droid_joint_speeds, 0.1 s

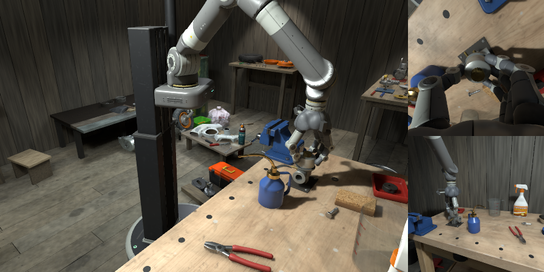R joints 37 42 17 95 -29 54 -57, 595 -237 107, 0 1 -100, 87 49 0, 52, tips 0 -35 175, 30 27 176, 0 40 178, -30 27 176. Torso joints 862. Camera 501 -1148 558, -26 87 -41, 96 29 1

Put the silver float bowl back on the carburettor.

[-0.36, -0.08, -0.48, 0.05, 0.44, -0.11, 1.78, 0.76, 0.000, 0.000, 0.000, 0.000, 0.000, 0.000, 0.000, 0.000, 0.000, 0.000, 0.000, 0.000, 0.000]
